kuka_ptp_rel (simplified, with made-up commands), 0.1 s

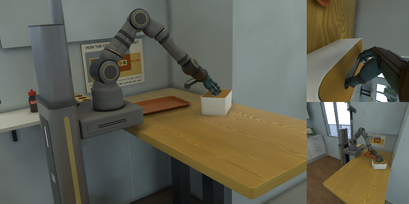R joints -2 35 -20 108 -50 -25 -2, 591 -116 40, 41 -46 -79, 79 62 5, 66, tips 13 0 105, 18 78 105, 3 78 105. Torso joints 493. Base. Camera -459 -1183 414, 52 81 -26, 83 -55 -6

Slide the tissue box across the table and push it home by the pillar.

PTP_REL {A1 -0.17, A2 0.85, A3 0.90, A4 -1.21, A5 -2.33, A6 -1.44, A7 -0.48}
GRIP(66.3)
